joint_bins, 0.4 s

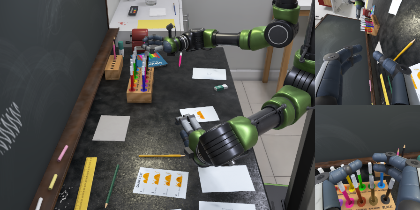R joints 23 -9 89 93 -67 -9, 586 -261 178, 100 6 -2, 6 -100 -1, 19, tips 0 -19 129, 12 18 130, -12 18 130. L joints 49 -12 106 40 -109 -100, 377 262 159, 46 -87 -15, -13 10 -99, 22, tips 0 20 146, 12 -19 147, -12 -18 146. Torso joints 659. Base. Camera 326 1044 734, 13 -83 -54, -99 -14 -2

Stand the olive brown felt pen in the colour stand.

163 136 127 112 27 133 39 128 128 128 128 128 128 128 128 128 128 128 128 128 128 128 44 128 128 128 128 128 128 128 128 128 128 128 128 128
